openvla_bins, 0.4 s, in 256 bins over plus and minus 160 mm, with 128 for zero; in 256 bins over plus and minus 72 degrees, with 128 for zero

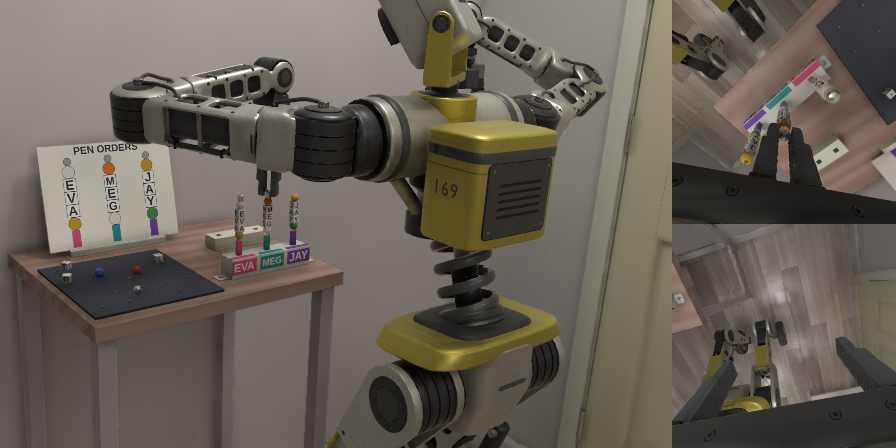R 232 -200 1549, -6 96 28, 79 -13 60, 110. L -125 -65 1433, -6 96 28, -96 -13 24, 12. Base. Camera 501, 6 -96 -28

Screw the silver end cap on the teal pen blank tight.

128 128 128 128 128 128 255 128 128 128 128 121 126 59 128 128 128
